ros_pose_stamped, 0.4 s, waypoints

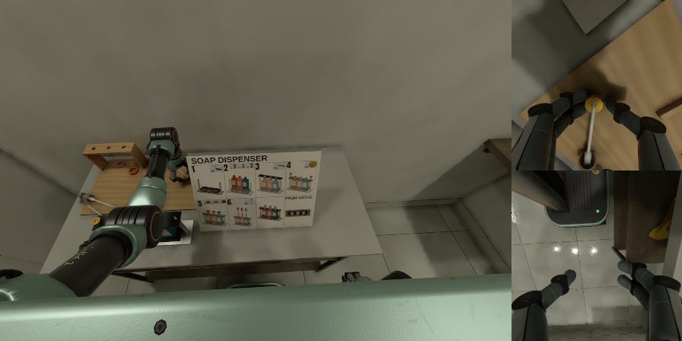R 129 -303 818, 0 0 -100, 100 0 0, 59, tips 0 -39 145, 12 38 146, -12 38 146. L 595 275 827, 0 0 -100, -78 63 0, 26, tips 0 21 146, 12 -22 147, -12 -22 147. Base. Camera 123 -4 1545, 56 -3 -83, -5 -100 0
right_pose: {position: {x: 0.1293, y: -0.3033, z: 0.8180}, orientation: {x: 0.707, y: 0.707, z: 0.000, w: 0.001}}
right_gripper: {position: 0.0595}
right_thumb: {thumb_x: 0.0000, thumb_y: -0.0387, thumb_z: 0.1454}
right_index: {index_x: 0.0115, index_y: 0.0379, index_z: 0.1464}
right_middle: {middle_x: -0.0115, middle_y: 0.0379, middle_z: 0.1464}
left_pose: {position: {x: 0.5947, y: 0.2751, z: 0.8273}, orientation: {x: 0.433, y: -0.902, z: -0.001, w: 0.002}}
left_gripper: {position: 0.0263}
left_thumb: {thumb_x: 0.0000, thumb_y: 0.0214, thumb_z: 0.1459}
left_index: {index_x: 0.0115, index_y: -0.0219, index_z: 0.1468}
left_middle: {middle_x: -0.0115, middle_y: -0.0221, middle_z: 0.1468}
base: {forward: 0.0000, left: 0.0000, turn_left: 0.000}

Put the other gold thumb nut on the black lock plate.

right_pose: {position: {x: 0.1294, y: -0.3033, z: 0.8179}, orientation: {x: 0.707, y: 0.707, z: -0.001, w: 0.002}}
right_gripper: {position: 0.0601}
right_thumb: {thumb_x: 0.0000, thumb_y: -0.0390, thumb_z: 0.1454}
right_index: {index_x: 0.0115, index_y: 0.0390, index_z: 0.1466}
right_middle: {middle_x: -0.0115, middle_y: 0.0390, middle_z: 0.1466}
left_pose: {position: {x: 0.5948, y: 0.2752, z: 0.8272}, orientation: {x: 0.433, y: -0.902, z: -0.001, w: 0.002}}
left_gripper: {position: 0.0028}
left_thumb: {thumb_x: 0.0000, thumb_y: 0.0135, thumb_z: 0.1459}
left_index: {index_x: 0.0115, index_y: -0.0154, index_z: 0.1468}
left_middle: {middle_x: -0.0115, middle_y: -0.0160, middle_z: 0.1469}
